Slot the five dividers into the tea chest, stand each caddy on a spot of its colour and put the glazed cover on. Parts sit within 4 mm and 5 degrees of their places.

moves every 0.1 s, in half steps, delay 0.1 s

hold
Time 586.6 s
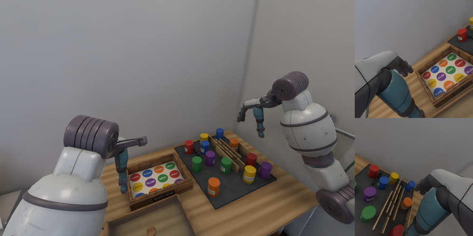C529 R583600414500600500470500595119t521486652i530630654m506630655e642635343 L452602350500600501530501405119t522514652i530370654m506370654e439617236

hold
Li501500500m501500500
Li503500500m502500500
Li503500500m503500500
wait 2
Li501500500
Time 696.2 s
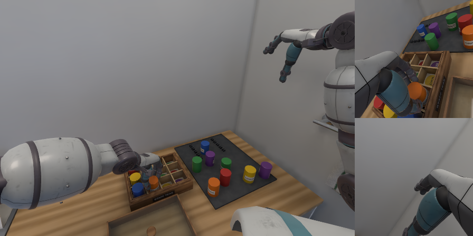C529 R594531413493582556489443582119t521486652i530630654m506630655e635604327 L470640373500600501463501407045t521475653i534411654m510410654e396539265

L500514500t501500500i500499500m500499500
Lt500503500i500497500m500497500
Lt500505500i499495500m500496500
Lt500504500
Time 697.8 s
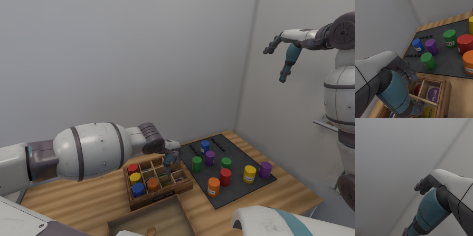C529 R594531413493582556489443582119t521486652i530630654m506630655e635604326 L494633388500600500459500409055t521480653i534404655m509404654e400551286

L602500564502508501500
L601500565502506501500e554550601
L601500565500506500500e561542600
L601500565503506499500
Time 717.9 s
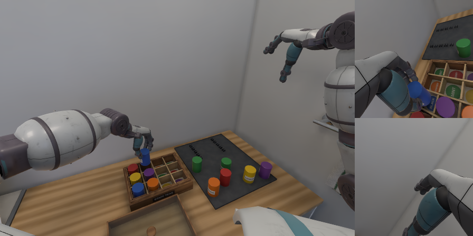C529 R594531412493582556489443581119t521486652i530630654m506630655e635604326 L457625401500600501464501407041t521472653i534410654m508410654e397548277

L501572498t500496500i500502500m500502500
L500560500t500501500i500499500m499500500
L498544499m499499500
L501528498i500499500
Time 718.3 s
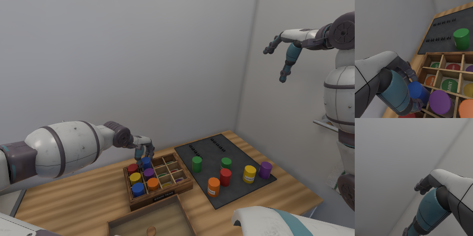C529 R594531413493582556489443582119t521486652i530630654m506630655e635604326 L457639401501600501463501407044t521473653i534409655m508409655e398549280

L501512498t501500500i500499500m500499500
Lt500503500i500497500m500497500
L500500500t500506500i500495500m501495500
Li500497500m501497500
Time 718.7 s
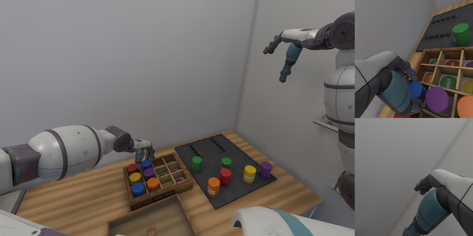C529 R594531413493582556489443581119t521486652i530630654m506630655e635604326 L457642401501600501463501407047t521474653i534407655m508407655e398550281

hold
L500490500
L500472500
L506458501
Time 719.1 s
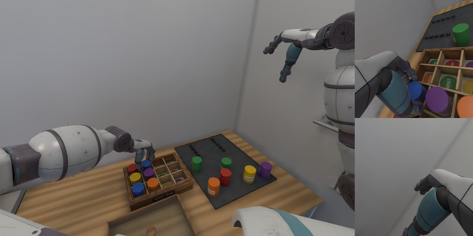C529 R594531413493582556489443582119t521486652i530630654m506630655e635604326 L457642401501600501463501407055t521479653i534404655m509404655e398550281

L517458498
L541468496500502500500
L570480493499504502500t500501500
L596492492499508502500
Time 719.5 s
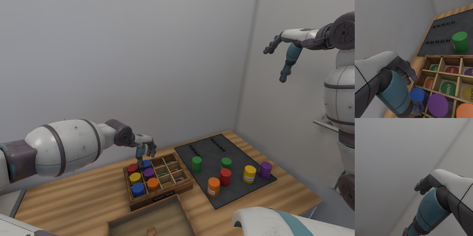C529 R594531412493582556489443581119t521486652i530630654m506630655e635604326 L461634401501600501462501407055t521480653i534404655m509404655e398549280

L611500491500508500500
L613500490500508500500
L616500489500508500500
L616498489500508500500
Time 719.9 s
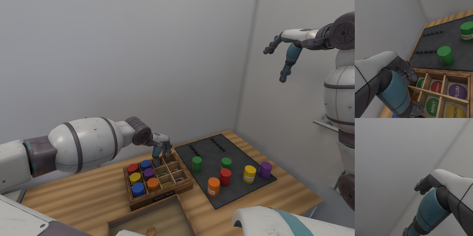C529 R594531413493582556489443582119t521486652i530630654m506630655e635604326 L481633399500600501458501409056t521480653i534404655m509404655e400552288

L614500488500508500500
L613500490500508500500
L613500490500508500500e534526570
L616502489501508498500e541524574
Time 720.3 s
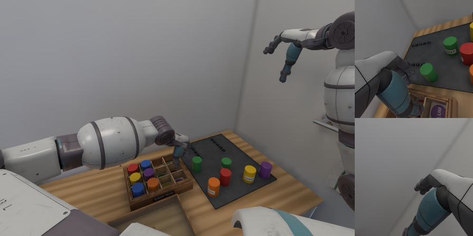C529 R594531413493582556489443582119t521486652i530630654m506630655e635603326 L504633397500600501453501412056t521480653i534404655m509404655e405559301

L616498489501508498500
L614502488500508500500
L614500488500510500500
L614500488500510500500
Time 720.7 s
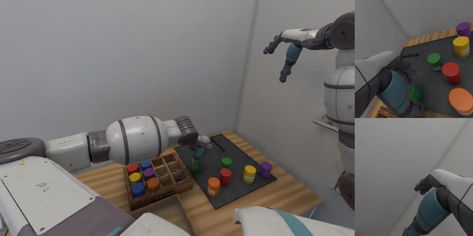C529 R594531412493582556489443582119t521486652i530630654m506630655e635603326 L527633395500600501448501414056t521480653i534404655m509404655e414564316

L614500488500508500500e566528575
L614500488500508500500e570522576
L615500491500508500500
L613500490500508500500
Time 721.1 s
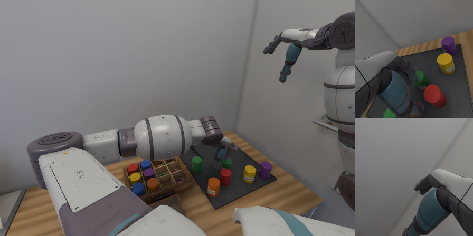C529 R594531413493582556489443582119t521486652i530630654m506630655e635603326 L550633393500600501443500418056t521480653i534404655m509404655e427570331

L613500490503508499500
L604502489503506499500e578522557
L590506491500506500500e571516549
L566510493e554512535
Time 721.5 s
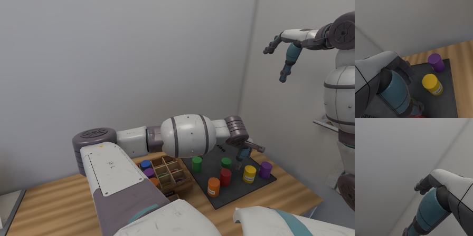C529 R594531413493582556489443582119t521486652i530630654m506630655e635603326 L572634392500600501439501421056t521480653i534404655m509404655e443576345

L541516496500504500500
L520514497
hold
L501502498501500498500
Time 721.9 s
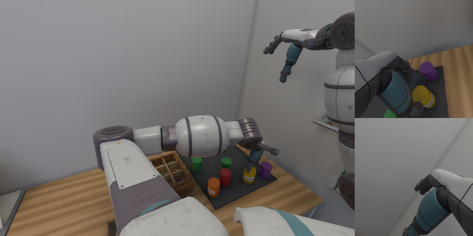C529 R594531413493582556489443582119t521486652i530630654m506630655e635604326 L582636391499600501437500422056t521480653i534404655m509404655e452578350

hold
hold
L500518500
L500536500t500498500i500502500m500502500
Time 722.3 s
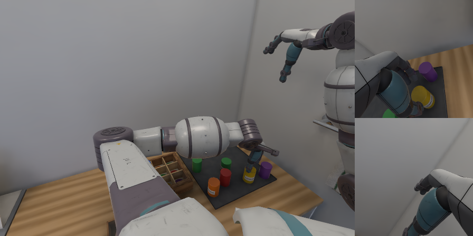C529 R594531412493582556489443581119t521486652i530630654m506630655e635604326 L582636391500600501437501422056t521480653i534404655m509404655e451578350

L500542500t500495500i500505500m500505500
L500534500i500505500m500505500
L500520500t500496500i500505500m500505500
L500512500t500496500i500505500m500505500
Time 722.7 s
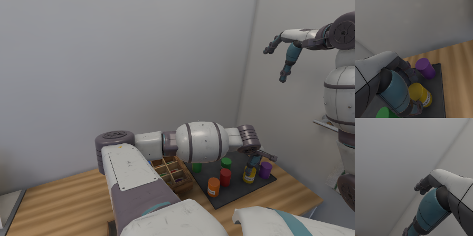C529 R594531413493582556489443582119t521486652i530630654m506630655e635604326 L582643391500600501437501422048t521477653i534408655m509408655e452582349

Lt500501500i500505500m500501500
Lt500498500i500501500m500502500
L498502499t501491498i499503499m500504498
Lt502484497i499505498m500507497
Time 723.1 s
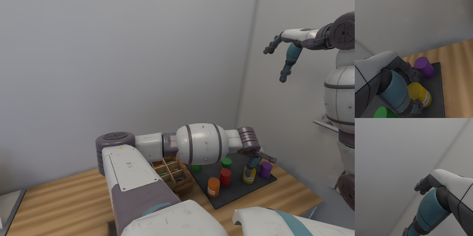C529 R594531412493582556489443581119t521486652i530630654m506630655e635604326 L582644391500600501437501422045t521477653i534412655m509411655e452582349

Lt502483497i499507498m500508497
Lt501484497i499508499m500508498
L500498500
L500486500
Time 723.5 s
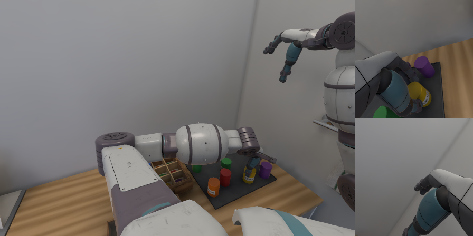C529 R594531413493582556489443582119t521486652i530630654m506630655e635604326 L582645391500600501437501422042t522474653i534412654m509411654e452583349

L497466501
L487440499e487466499
L470418497500498500500e472452493
L446410495500494500500e452448480
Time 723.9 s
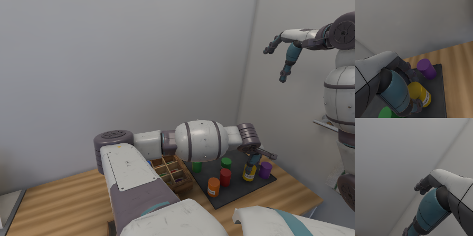C529 R594531413493582556489443582119t521486652i530630654m506630655e635604326 L581639391500600501437501422042t522474653i534412655m509411654e451580349

L420424492500492500500e430456461
L400444490500492500500e417460444
L388464488499490502500e410466431
L383480488497490501500e409468422
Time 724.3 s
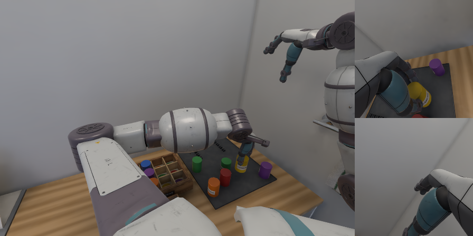C529 R594531413493582556489443581119t521486652i530630654m506630655e635604326 L567624389500600502441502419042t522474653i534412655m509411654e438570342

L381492488497488501500e411470414
L381498488498490499500e415470407
L382498487500490500500e419466402
L382500487499490502500
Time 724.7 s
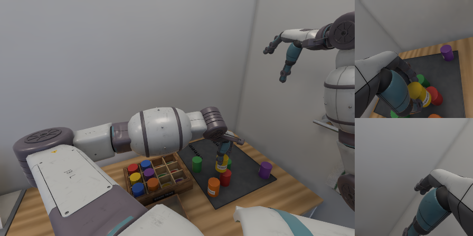C529 R594531413493582556489443581119t521486652i530630654m506630655e635604326 L543621386500600501447501415042t522474653i534412655m509411654e420564324

L382498487499488502500
L381500488499488502500
L381498488500490500500
L383498488500490500500
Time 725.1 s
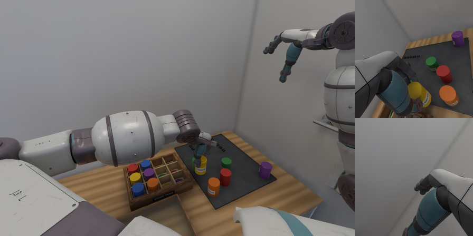C529 R594531413493582556489443581119t521486652i530630654m506630655e635604326 L520621383500600501454501411042t522474653i534412655m509411654e407557304

L383498488500490500500
L391500490499490502500t499484497
L402500491499490502500
L426502493e484482438
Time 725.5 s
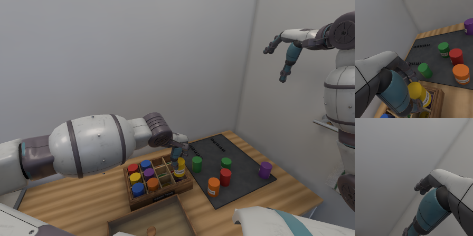C529 R594531412493582556489443581119t521486652i530630654m506630655e635604326 L497621380500600501460501409042t521474653i534412655m509411654e399550283

L448506494500494500500
L471504498
hold
L497500501
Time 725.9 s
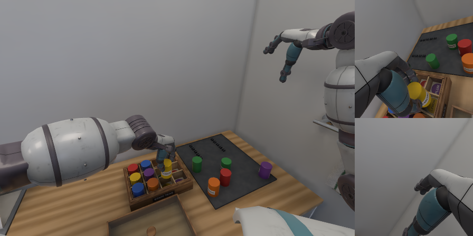C529 R594531412493582556489443581119t521486652i530630654m506630655e635604326 L485621379500600502463501407042t520474653i534412655m509411654e396547273

hold
L500500500
L501504498t502484497
L501520498
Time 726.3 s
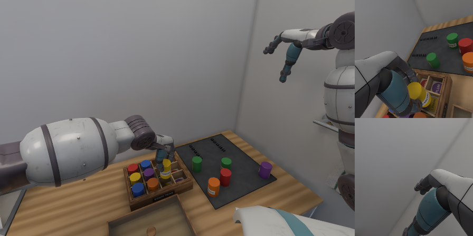C529 R594531413493582556489443582119t521486652i530630654m506630655e635604326 L485621379500600501463501407042t520474653i534412655m509411654e396546273

L501542498499500497500
L501562498
L500572500t501488498i500506499m500506499
L498570499t500496500i500502500m500502500
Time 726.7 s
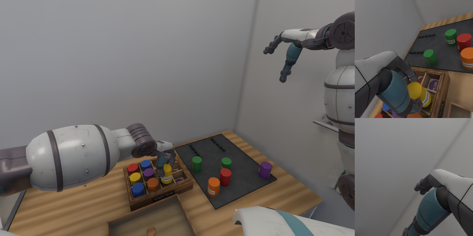C529 R594531412493582556489443582119t521486652i530630654m506630655e635604326 L485631379501600501463501407042t521474653i534412655m509411654e397547274

L498560499t500501500i500499500m500499500
L499544497
L501530498i500499500
Lt500501500i500499500m500499500
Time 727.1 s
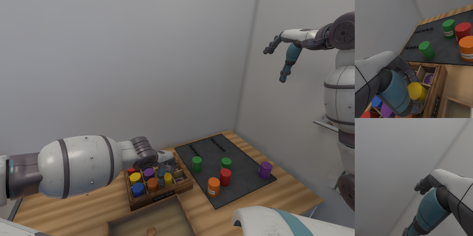C529 R594531413493582556489443582119t521486652i530630654m506630655e635604326 L485642379501600501463501407045t521476653i534411655m509410655e397548278

L500504500t500503500i499497500m500497500
Lt500505500i499493500m500494500
Li500495500
Lt501501500m500498500
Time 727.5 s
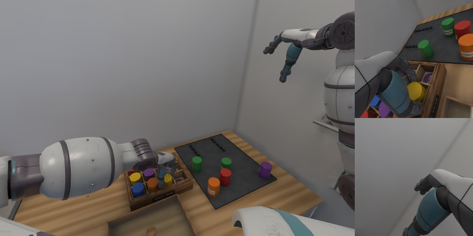C529 R594531413493582556489443581119t521486652i530630654m506630655e635604326 L485643379501600501464501407054t521480653i533406655m509405655e398549278

L500490500
L502472501
L511458509500502500500i500499500m500499500
L527456522
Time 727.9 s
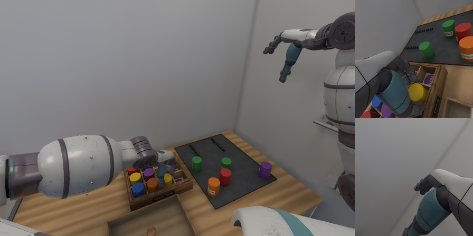C529 R594531413493582556489443582119t521486652i530630654m506630655e635604326 L485639379501600501464501407055t521480653i534405655m509404655e397548278

L549466539500504500500
L568482554500506500500
L583494565500508500500
L587498569499506502500
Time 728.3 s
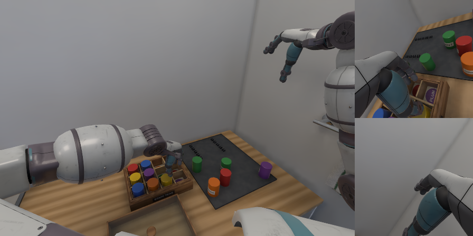C529 R594531412493582556489443581119t521486652i530630654m506630655e635604326 L495634387501600501460501408056t521480653i534404655m509403655e400551286

L588500568499506502500t500501500
L588500565502506501500e548534595
L580502558502506501500
L568504551502506501500
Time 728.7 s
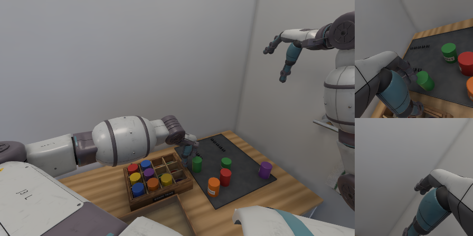C529 R594531413493582556489443582119t521486652i530630654m506630655e635603326 L512634401500600500456500410056t521480653i534404655m509403655e408560306

L550512537
L530516524
L514514512
hold
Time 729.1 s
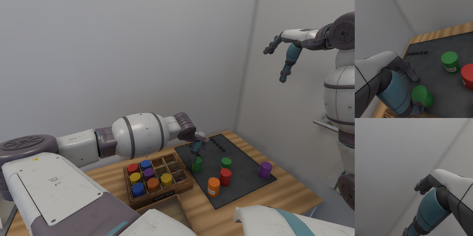C529 R594531413493582556489443582119t521486652i530630654m506630655e635603326 L521636408500600500455500411056t521480653i534404655m509403655e416564318

L500502500
hold
hold
L500518500
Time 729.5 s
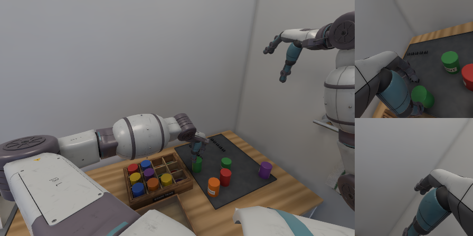C529 R594531412493582556489443581119t521486652i530630654m506630655e635604326 L521636408500600501455501411056t521480653i534404655m509403655e416565319

L503534499500502500500t500498500i500502500m500502500
L501542498t500495500i500506500m500506500
L500532500
L498522499t500496500i500506500m500506500
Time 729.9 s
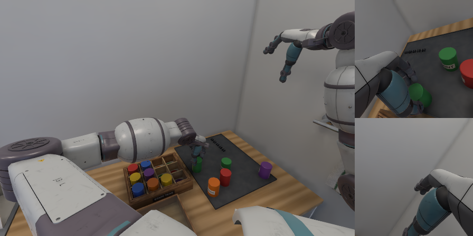C529 R594531413493582556489443582119t521486652i530630654m506630655e635604326 L522642408500600501454500411050t521478653i534408655m509407655e417567319

L500510500t500496500i500506500m500500499
Lt500501500i500506500m500499500
Lt500498499i500502499m500503499
Lt501491499i499504499m500506499
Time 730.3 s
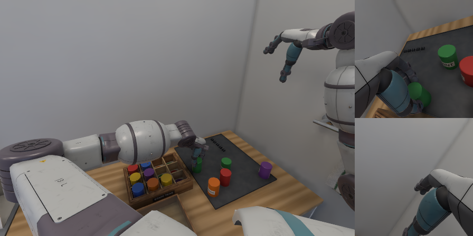C529 R594531412493582556489443581119t521486652i530630654m506630655e635603326 L522644408500600501454501411046t521477653i534413655m509409654e417567320

Lt501484497i499506498m500509498
Lt501484497i499507498
Lt501484497i499509498m499508498
L500498500
L500488500
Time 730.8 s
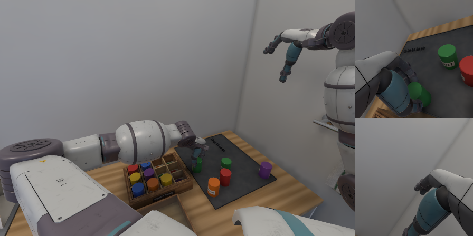C529 R594531413493582556489443581119t521486652i530630654m506630655e635604326 L522644408500600501454501411042t521474653i534413654m509412654e417567319

L497468501
L491442500
L480416495500498500500e483466481
L462410486500496500500
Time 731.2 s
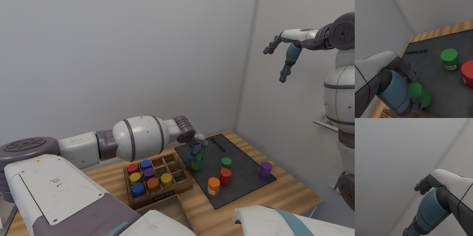C529 R594531413493582556489443582119t521486652i530630654m506630655e635604326 L520637408500600501454501411041t521474653i534413654m508412654e416566318

L438416479
L415440471500494500500
L398464469500494500500
L393486466498492499500
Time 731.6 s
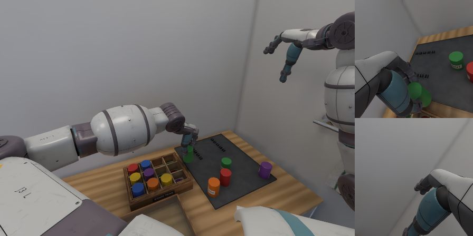C529 R594531413493582556489443581119t521486652i530630654m506630655e635604326 L507622403500600501457501410041t521474653i534413654m508412654e409559308

L392494467498492499500
L400496469
L413500472499496502500
L433502476499496502500
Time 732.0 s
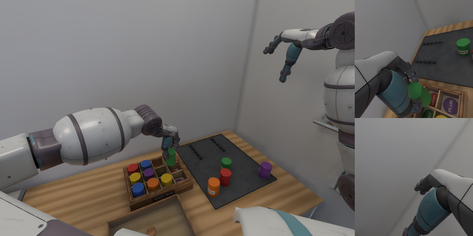C529 R594531413493582556489443581119t521486652i530630654m506630655e635604326 L487621396500600501461501408041t521474653i534413654m508412654e401552289

L456504485
L474504493500498500500
hold
hold
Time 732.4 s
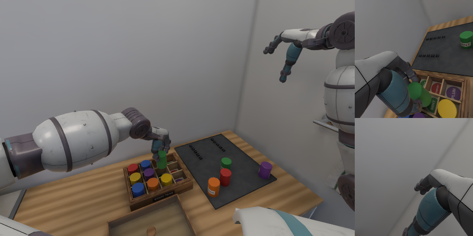C529 R594531412493582556489443581119t521486652i530630654m506630655e635604326 L478621393500600501463501407041t521474653i534413654m508412654e398549280

hold
L500520500499498502500
L500542500
L501566498499500502500
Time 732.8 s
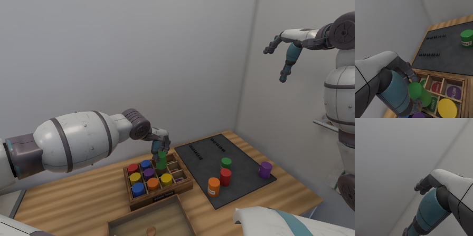C529 R594531412493582556489443581119t521486652i530630654m506630655e635604326 L478624393499600501464501407041t521474653i534413654m508412654e398549281

L502572501t501488498i499506499m500506499
L500572500t500496500i500502500m500502500
L500560500t500501500i500499500m500500499
L498544499m500499500
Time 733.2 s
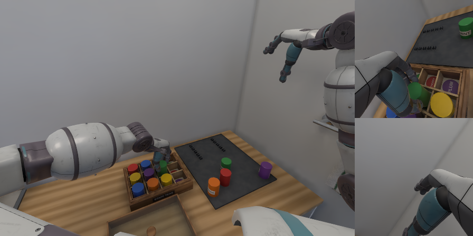C529 R594531413493582556489443582119t521486652i530630654m506630655e635604326 L478638394499600501463500407043t521476653i534412655m508412655e399551284

L501530498i500499500m500499500
L500514500t500501500i500499500m500499500
Lt500503500i500497500m500497500
Lt500505500i500494500m500494500
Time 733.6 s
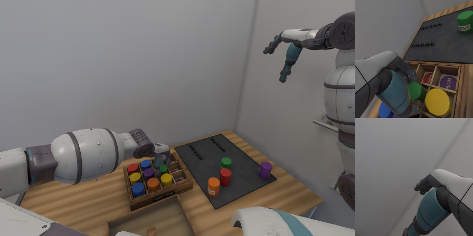C529 R594531413493582556489443581119t521486652i530630654m506630655e635604326 L479643394499600501463500407046t521477653i534411655m508410654e400552286

hold
Lt500501500i500496500
L500490500
L500470500
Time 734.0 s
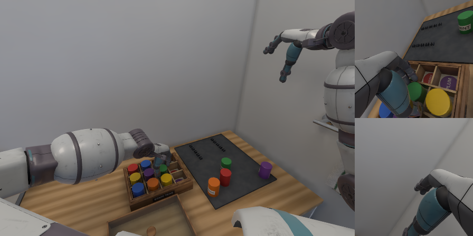C529 R594531413493582556489443581119t521486652i530630654m506630655e635604326 L478643394499600501463500407056t521481653i534405655m509404654e399552286

L504458500
L516458500
L541468500500504500500
L572480501500506500500
